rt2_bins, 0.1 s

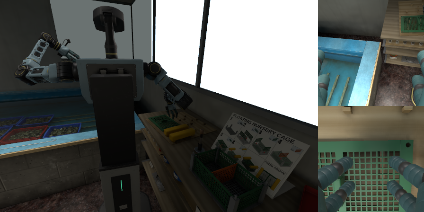R 328 -484 104, 7 -26 -96, -97 -22 -1, 44, tips 18 -30 131, 19 30 131, -19 30 131, -19 -30 131. L 493 275 588, 37 -71 -60, -93 -33 -17, 112, tips 19 66 131, 19 -66 131, -19 -66 131, -19 66 131. Base. Camera -813 -35 641, 91 -25 -34, -26 -97 2

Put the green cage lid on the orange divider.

0 136 138 126 130 129 128 154 128 128 128 128 128 128 128 128 128 128 128 128 128 128 128 128 128 128 0 128 128 128 128 128 128 128 128 128 128 128 128 128 128 128
